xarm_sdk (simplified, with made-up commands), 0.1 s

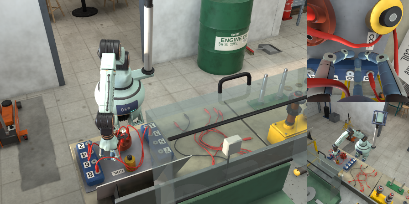R 490 -229 82, 0 -1 -100, 88 -47 0, 9, tips 0 -18 143, 9 5 141, -9 5 141. Base. Camera 1617 -423 1280, -74 29 -60, 38 92 -3
arm.set_servo_cartesian([490.4, -228.7, 82.4, -180.0, 0.5, 62.1])
arm.set_gripper_position(56)
arm.move_thumb(0.0, -18.2, 143.4)
arm.move_index(8.5, 4.8, 141.1)
arm.move_middle(-8.7, 5.0, 141.3)
base.move(0.0, 0.0, 0.0)

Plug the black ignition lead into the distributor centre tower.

arm.set_servo_cartesian([490.5, -228.7, 82.9, -180.0, 0.5, 62.0])
arm.set_gripper_position(32)
arm.move_thumb(0.0, -13.4, 143.4)
arm.move_index(4.5, 2.2, 141.6)
arm.move_middle(-4.7, 2.4, 141.8)
